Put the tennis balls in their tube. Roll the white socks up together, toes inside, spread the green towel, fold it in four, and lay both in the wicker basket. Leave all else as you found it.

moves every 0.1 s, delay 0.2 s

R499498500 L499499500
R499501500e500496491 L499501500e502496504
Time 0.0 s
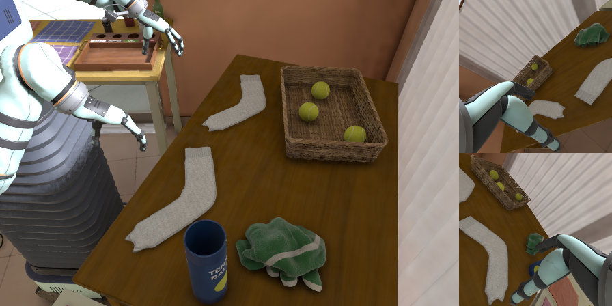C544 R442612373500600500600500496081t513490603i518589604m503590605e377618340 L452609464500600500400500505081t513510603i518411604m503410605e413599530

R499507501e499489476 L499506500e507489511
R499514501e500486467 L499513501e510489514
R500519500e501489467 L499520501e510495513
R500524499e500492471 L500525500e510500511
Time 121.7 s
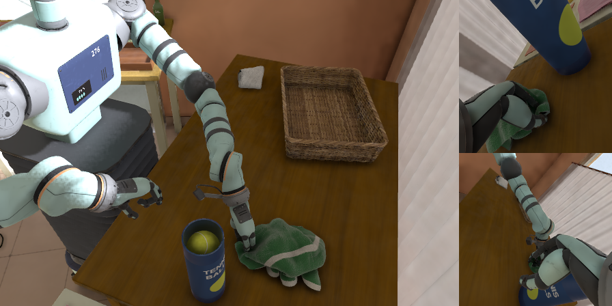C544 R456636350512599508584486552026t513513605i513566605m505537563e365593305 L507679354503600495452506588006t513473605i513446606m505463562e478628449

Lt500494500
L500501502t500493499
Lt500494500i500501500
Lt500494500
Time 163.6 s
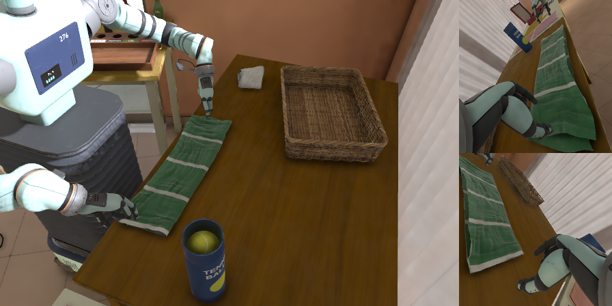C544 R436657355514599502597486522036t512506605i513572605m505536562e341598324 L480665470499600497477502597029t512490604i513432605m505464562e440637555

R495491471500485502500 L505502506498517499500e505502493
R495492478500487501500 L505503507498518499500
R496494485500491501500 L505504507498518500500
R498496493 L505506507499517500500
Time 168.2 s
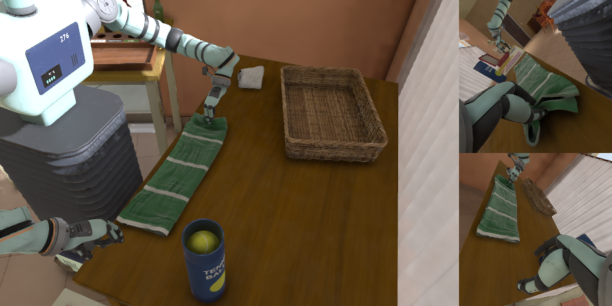C544 R434652337508600504586491550036t512506605i513572605m505536562e341592324 L483672468497600492535508593000t514463604i513446605m506464558e447638546

L487461467
L485465463500500500500
L484470460500500500500m500499499
L484475458501500500500m500499499
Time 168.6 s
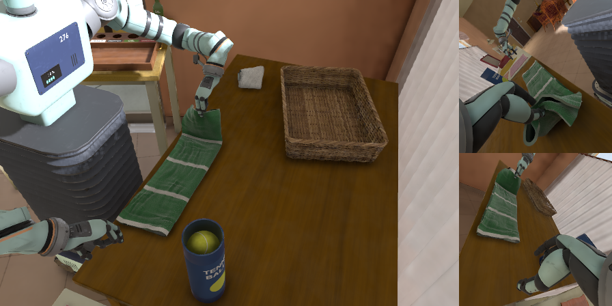C544 R434652337508600504586491550036t512506605i513572605m505536562e341592324 L478654455498600494535506594000t514463604i513446605m506463554e456632539

L483481455m500499499
L482486453500500500500e511496456
L481491453500500499500e506499454
L481497453500500499500e503500454
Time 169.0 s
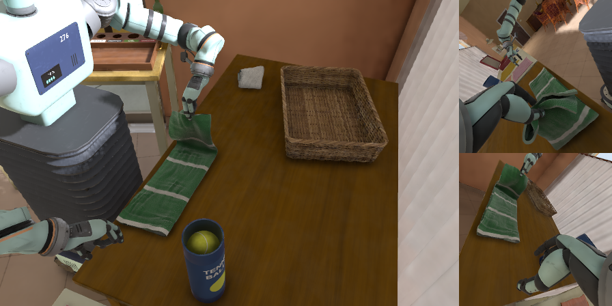C544 R434652337508600504586491550036t512506605i513572605m505536562e341592324 L471644436498600496535504594000t514463604i513446605m506462553e464626524

L481504453500500500500e499501454
L482510453500500500500e494504455
L483515455500500499500e489507457
L483521457
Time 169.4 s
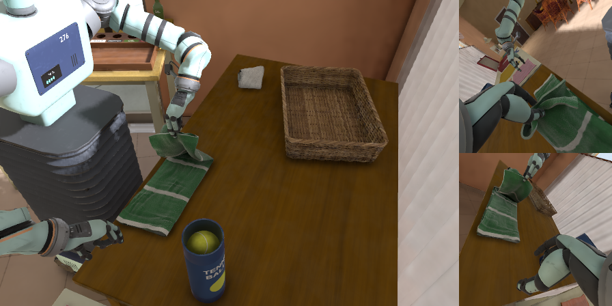C544 R434652337508600504586491550036t512506605i513572605m505536562e341592324 L463643414499600498535503594000t514463604i513446605m506462553e466625504

L484525459500499499500
L485528460
L485529461
L485528462
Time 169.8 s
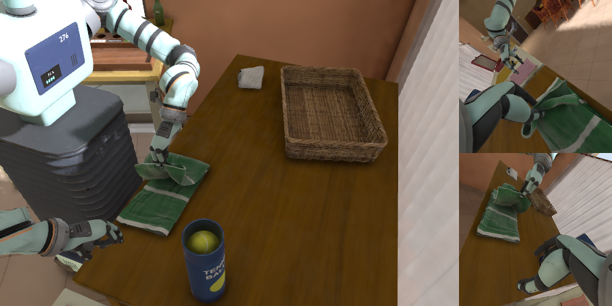C544 R434652337508600504586491550036t512506605i513572605m505536562e341592324 L456652394499600499535501594000t514463604i513446605m506462553e461627486

L487528468500500499500
L490528475
L494526486
L497521495e495501494
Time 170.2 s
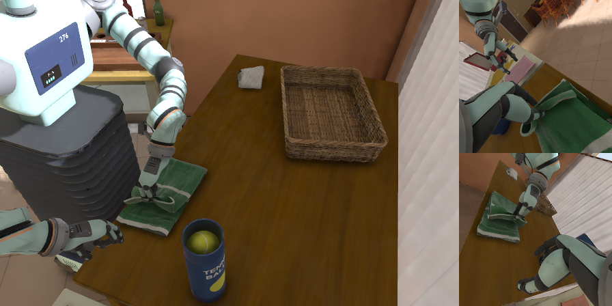C544 R434652337508600504586491550036t512506605i513572605m505536562e341592324 L450664378500600500535500594000t514463604i513446605m506462553e451629471

L499512500e500498498
hold
hold
hold
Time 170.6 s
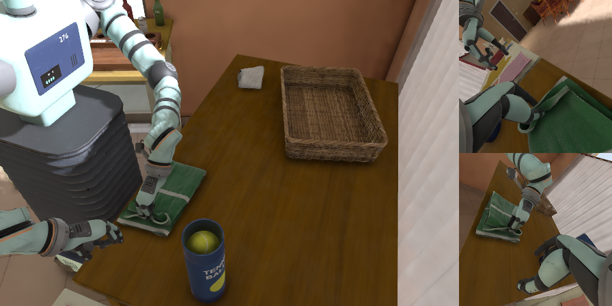C544 R434652337508600504586491550036t512506605i513572605m505536562e341592324 L448673373500600500534500594000t514463604i513446605m506462553e448630467

hold
L500499502
L501499503
hold
hold
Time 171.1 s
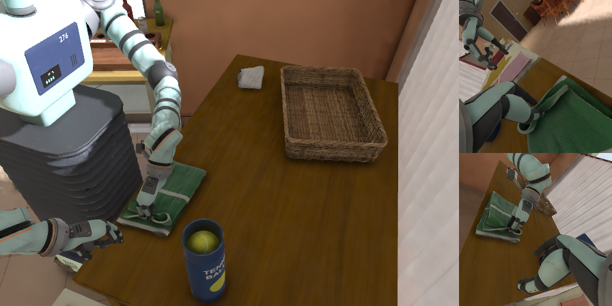C544 R434652337508600504586491550036t512506605i513572605m505536562e341592324 L448674373500600500534500594000t514463604i513446605m506462553e448630467

hold
Lt499491497i501511497
Lt498507500i500499499m500501504
Lt498525501i500486500m500501508
Lt499530500i500481500m500501505
Lt499526499i500483500m499500505
Lt500513499i500492500m499500503
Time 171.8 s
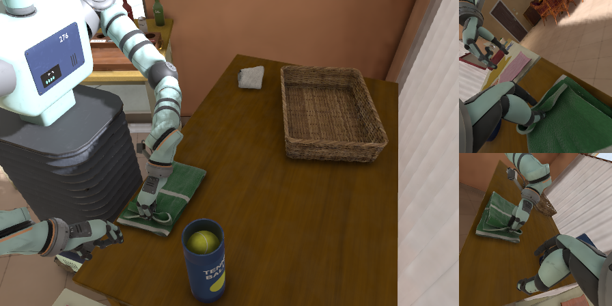C544 R434652337508600504586491550036t512506605i513572605m505536562e341592324 L449674374500600500534500594005t513470605i513443605m506463557e448630467

Lm500500503
Lt500501500
R499498501500501500500 L498497498
R499498500500503500500 L496495493e499489490
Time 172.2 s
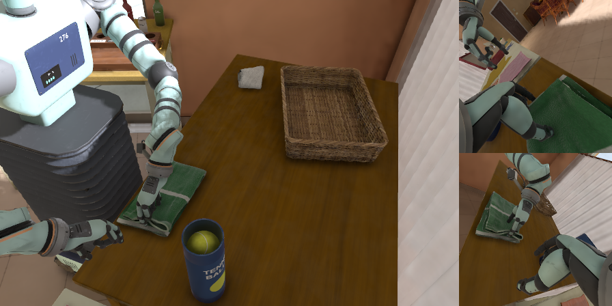C544 R434652337508600504586491550036t512506605i513572605m505536562e341592324 L449674374500600500534500594036t513494604i513427605m505464562e448630467

R498498499500504500500 L494487490e503480488
R498498499499503500500 L495477490e506475488
R498498499499503499500 L497472498499497500500e511481499
R499497499500504499500 L499473512498491500500
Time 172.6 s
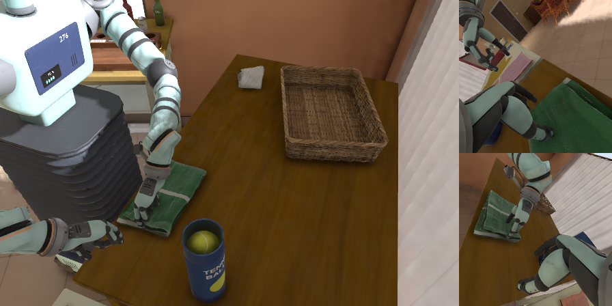C544 R434652336508600504588491547036t512506605i513572605m505536562e340591325 L447672371500600500534500594037t513494604i513427605m505464562e449626464

R499497500500504500500 L501480522498486500500
R498497500500503500500 L501491526498484500500
R498497499500503499500 L500499526498483500500
R498498499500504499500 L499503525498483500500e507513525
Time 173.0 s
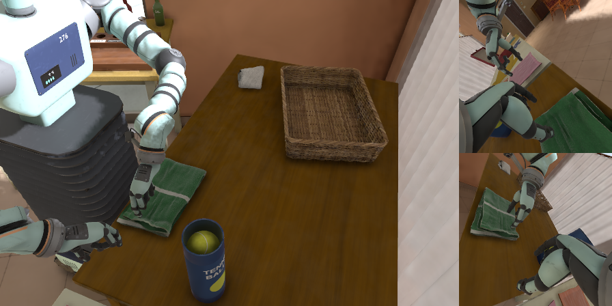C544 R433651335509600504590491542036t512506605i513572605m505536562e340589325 L447662374501600498522502597037t513494604i513427605m505464562e456621470

R498498499500504500500 L500502525498483500500e503517524
R498497499500505500500 L501502525498482500500
R498501507500507499500 L501502525498482499500
R498507522500510499500 L500502525498483499500
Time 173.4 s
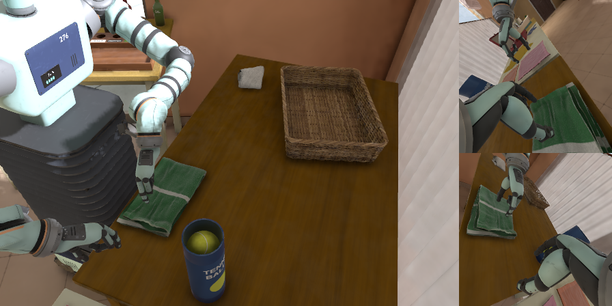C544 R433651334509600503592490537036t512506605i513572605m505536562e339587325 L447662385502600495497505600037t513494604i513427605m505464562e460626482

R498511535500512499500 L500502524498483500500
R498514544500513499500 L500502523498483500500
R499516548500513498500 L501502523498483499500
R500516548500514498500 L500502524499483499500
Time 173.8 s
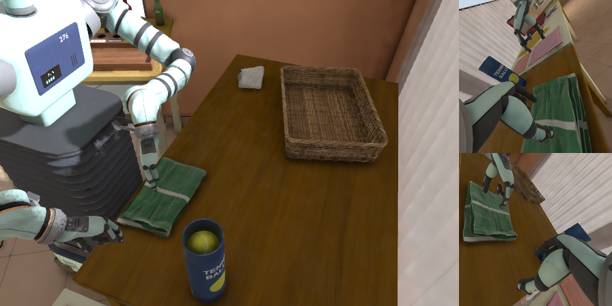C544 R432654342511599502597489524036t512506605i513572605m505536562e339584326 L448664395505600492470509595037t513494604i513427605m505464562e460632492

R500515547500515498500 L500503525499483500500
R499515546500515498500 L501503525498483500500
R499513543500513498500 L501502525498483499500
R500510534500510498500 L500502525498483499500
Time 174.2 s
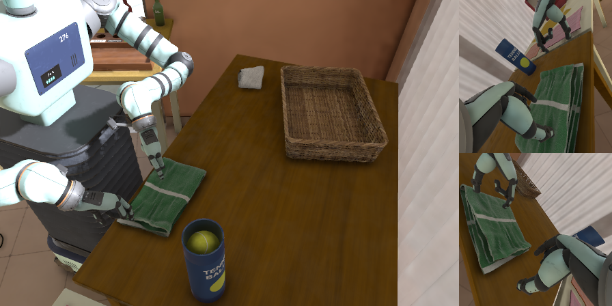C544 R432662363513599499599487503036t512506605i513572605m505536562e341606325 L449665405507599491447512584037t513494604i513427605m505464562e457639498

R500506522500506499500 L500502522498485499500
R499503510500503500500 L500502518499488499500e491510507
R499500503 L499500512500492499500
L499500506500496500500
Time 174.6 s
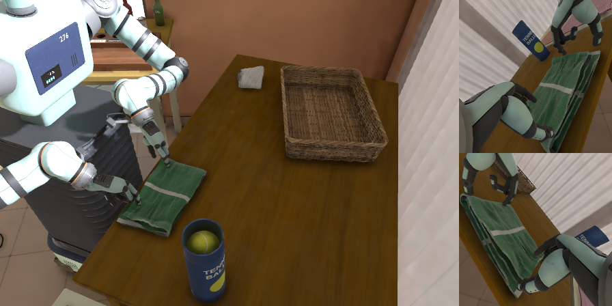C544 R433667377516599498598484488036t512506605i513572605m505536562e347628331 L449667415511599489428515568037t513494604i513427605m505464562e452646504

hold
hold
hold
hold
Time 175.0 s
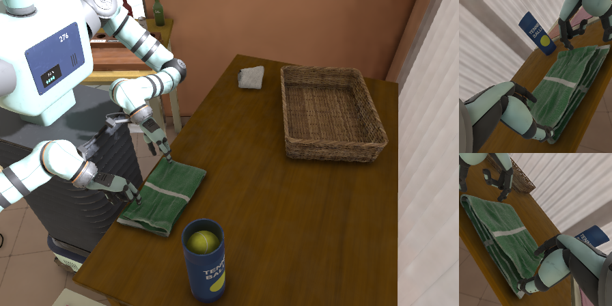C544 R433668378515599498598484487036t512506605i513572605m505536562e348629331 L449667418512599490423516562037t513494604i513427605m505464562e450648506

hold
hold
L499499500
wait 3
R499505502 L499505502
R499511503 L499512502
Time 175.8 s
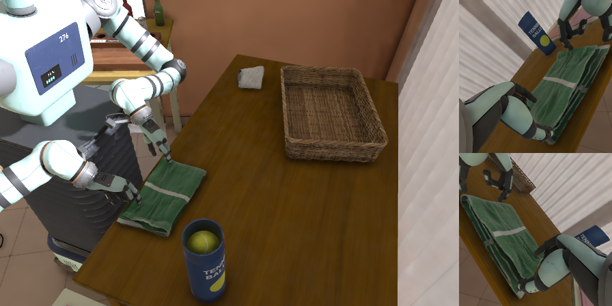C544 R433668378515599498598485487036t512506605i513572605m505536562e348629331 L449667418512599490423516562037t513494604i513427605m505464562e450648505

R500515503 L500515502
R500516503500499500500 L501516501
R500515503 L500516501
R500513502 L500514501
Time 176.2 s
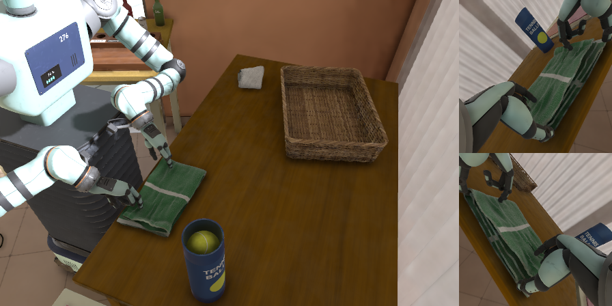C544 R433673379515599498598485488036t512506605i513572605m505536562e347632333 L449673418512599490423516562037t513494604i513427605m505464562e449649507

R499507502 L499507501e502498501
L499501502
hold
L500500501501500500500i500501500
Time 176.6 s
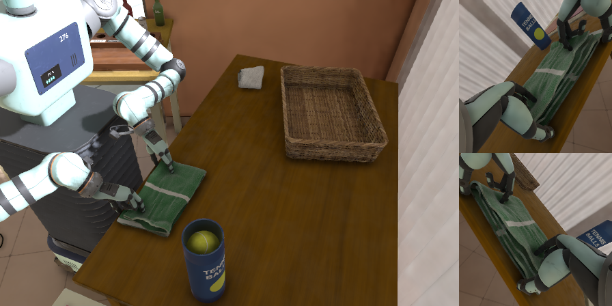C544 R433678379516599498598484488036t512506605i512573605m505536562e345635335 L449678418512599490423516562037t513494604i513427605m505464562e449649508

R500499501500500500500 Li500502500
hold
Rt500502500i500496501 Lt500497500i500504500
R500499501t500505500i500494500 L500499501t500495500i500506500
R501500500 L501499500t500495500
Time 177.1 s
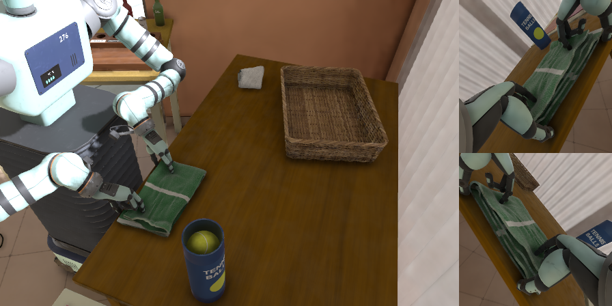C544 R433678379516599498598484488036t512506605i512573605m505536562e345635335 L449678418512599491423516562037t513494604i513427605m505464562e449649508

R501500500t500504500 Lt500496500i500506500
R501500500t500504500i500495500 L501500500t500496500i500505500
R501500500t500504500i500495500 Li500505500
R501500500i500495500 L501500501t500496500i500505500
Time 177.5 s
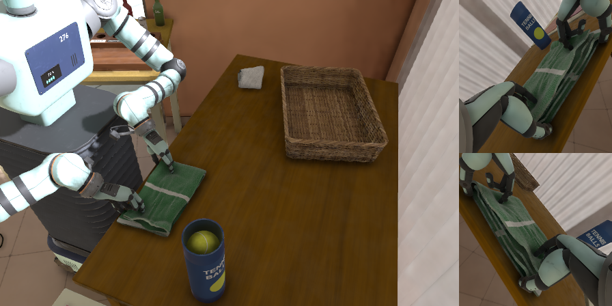C544 R433678379516599498598484488030t513511605i512570605m505536562e346635335 L450678418512599490423516562030t513489604i513430605m505464562e449649508

R501500500t500504500i500495500 L502500501i500505500
R501500500t500504500i500495500 L502500500t500496500i500505500
R501500500t500504500 L501500500500500500500t500496500i500505500
R501500499t500504500i500495500 L501500501i500505500
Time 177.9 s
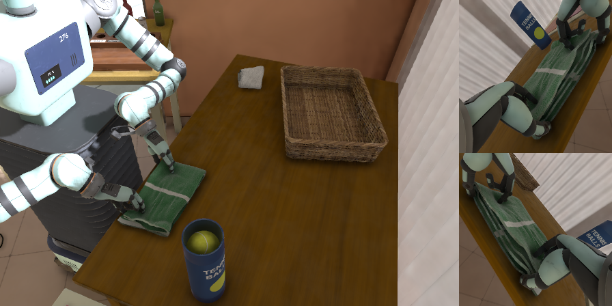C544 R434678379516599498598484488025t513515605i512567605m505536562e346635335 L451678418512599490423516562025t513486604i513432605m505464562e450649508

R502501499t500504500 L501500501t500497500
Rt500504500i500495500 L502500500t500497500i500505500
R501501499t500504500i500495500 L502501500t499496500
R501501499t499504500 Li499505500
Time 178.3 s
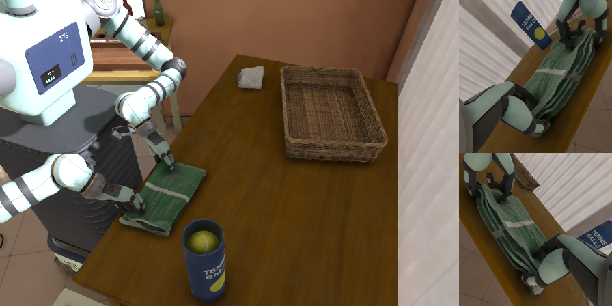C544 R435678378516599498598484488019t513518605i513564605m505536562e347635335 L451678417513599490423516562021t513482604i513435605m505464562e450648508

R502501499t499505500i500495500 L501501501t499496500
Rt499505500i500495500 L502501501t500496500i499505500
R501502499t500505500i500495500 L502501501i500506500
R501502499t500505500i500495500 L502501501t500496500i500506500
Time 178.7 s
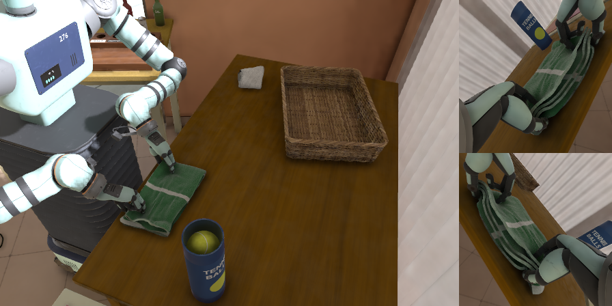C544 R435678378516599498598484489013t513523605i513562605m505536562e347636335 L452678417513599490424516562015t512478604i513437606m505464562e450648507

R501502499t500506500i500494500 L502502501t500496500i500506500
R502502498t500506500i500499500 L503502501t500496500i500501500
R502503498t500507499 L503502501t500495500
Rt500508499 Lt500495500
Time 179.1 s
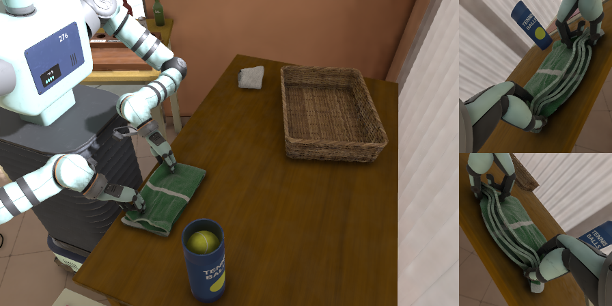C544 R436678378516599498598484489009t513526605i513560606m505536562e348636335 L452678417513599490424516562010t513475605i513440606m505464562e450648507

Rt500506499i499499500 L502502500t500494500
Rt500508497i500493499m500500499 Lt499494499
Rt501513495i501488497m500500497 Lt499493499
Rt502516494i502484496 Lt499493499
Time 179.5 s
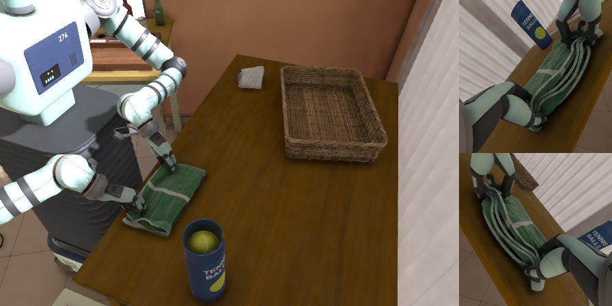C544 R436678378516599498598484489006t513529606i513560606m505536562e348636335 L453678417513599490424516562007t513471605i513440606m505464562e451648507

Rm500500497
Rm500500497 Lt500493500
R500503499t501511496 Lt500493499
Rm500500497 Lt500492499i500503500
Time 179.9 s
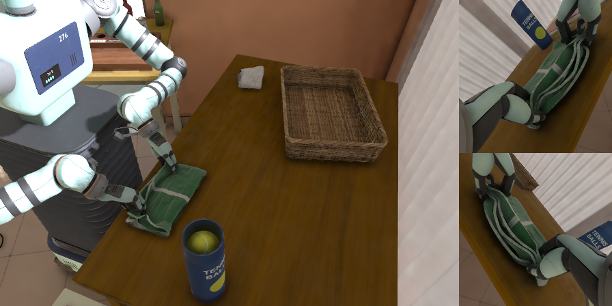C544 R436678378516599498598483488000t513535603i514558605m505536559e348636335 L453678417513599490423516562004t513467605i513439606m505464562e451648507

L501502501t500489497i500510498m500500499
Rm500500497 Lt501485495i501515497m500500497
Lt501482493i502518495
Rm500500498 Lm500500497
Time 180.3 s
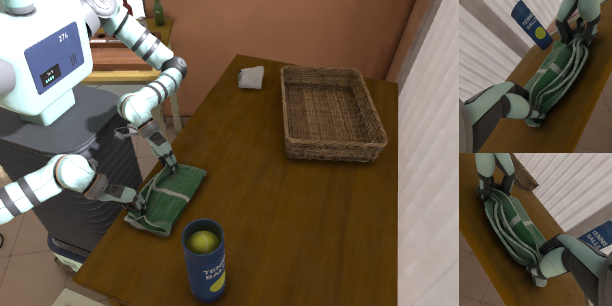C544 R437678378516599498598484488000t513536603i514558605m505537555e348636335 L453678417513599490424516562000t513463605i513440606m505463561e451648507

Rm500501498 Lm500500497
hold
Lm500500497
R501501499 L501499501
R505491498 L505490500m500500497
R510479496 L510478497e509490495
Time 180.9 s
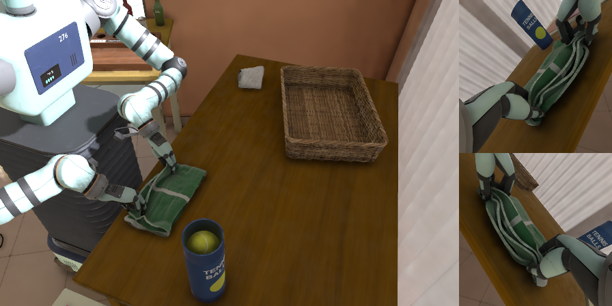C544 R437678378516599498598484488000t513536603i514558605m505538553e348636335 L453678417513599490423516562000t513462605i513441605m505463557e451648507

R515465495 L515465495m500500498e513484492
R519454496500500499500 L518455495m500499498e514481490
R521450499500499498500 L520451498499500499500e515480492
R522450501500498498500 L521451501498499498500e515479495
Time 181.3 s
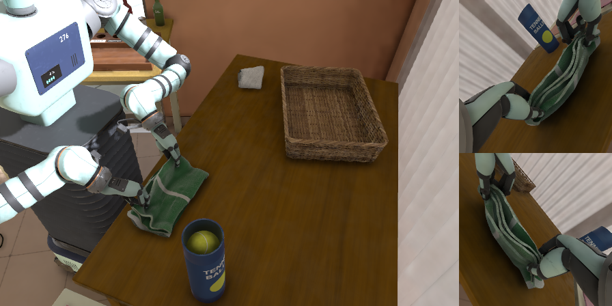C544 R442667376516599498598484488000t513536603i514555605m505538553e353632332 L459667415512599490423515562000t513462605i513442605m505463554e454644505

R523452503500498497500 L523452504497499497500e515478498
R525453507499497495500 L525453507497499496500e515478503
R527455513499497495500i501489497 L526456513497499496500e514478509
R528458518500497495500 L526458519497499496500
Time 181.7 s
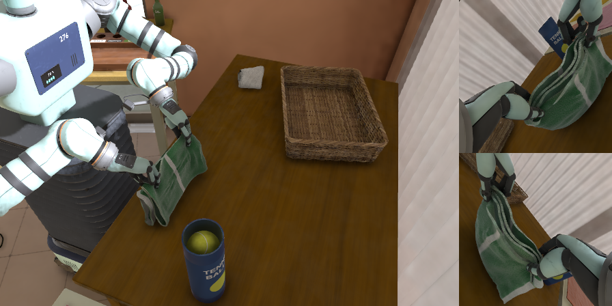C544 R452646376520598498598480491000t513536603i514556605m505538553e365623329 L469646415515598488423520561000t513462605i513442605m505462553e461635503

R528462523500498495500 L526461525497499497500
R528464527500499496500 L527465529498500497500
R529467531500499496500 L527468532498501497500
R528470531500499496500 L525470532498500497500
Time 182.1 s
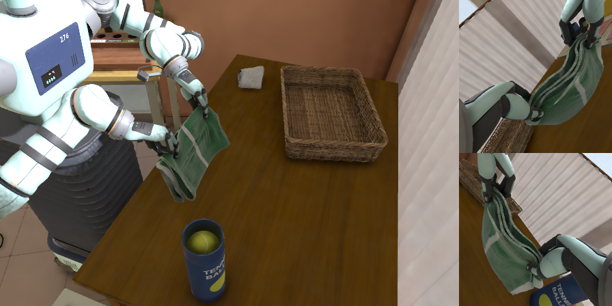C544 R465629384526597499596474495000t513536603i514556605m505538553e382617332 L481629423520597484424526559000t513461605i513441605m505462553e466625509

R522476526500499497500 L520476526498500497500
R514483518 L513483518
R506491508500500498500 L505491509
L500496502500500499500
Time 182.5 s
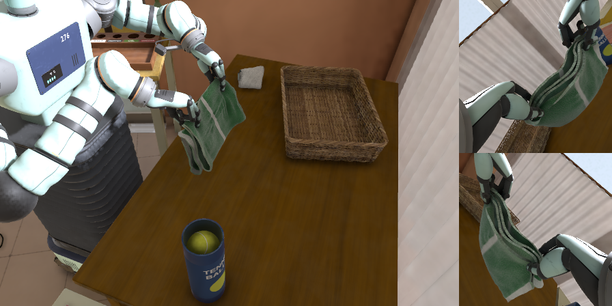C544 R477618396530595499595470496000t513536603i514556605m505538553e400612340 L491618435524595481425530559000t513461605i513441605m505462553e468619522

hold
hold
R499498501
hold
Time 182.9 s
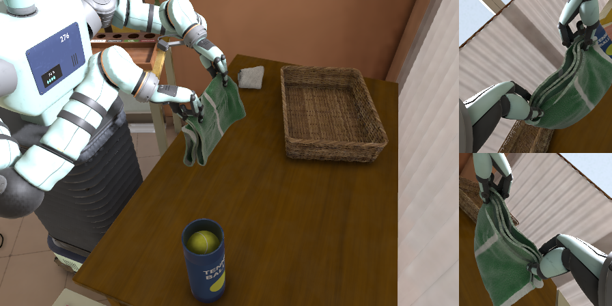C544 R478616397531595499595469496000t513536603i514556605m505538553e403612342 L492616436524595481426531559000t513461605i513441605m505462553e468618524

hold
hold
L499498500
hold
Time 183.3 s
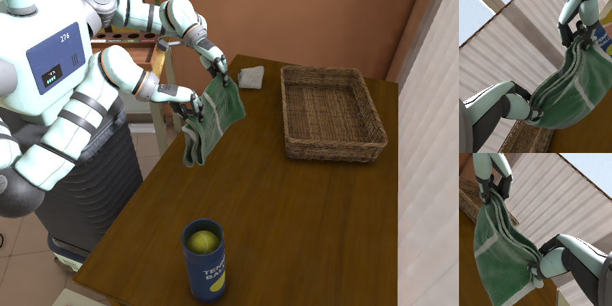C544 R478616397531595499595469496000t513536603i514556605m505538553e403611342 L492616437524595481426531559000t513461605i513441605m505462553e468618524

hold
B502501501
B508506506
B518515514
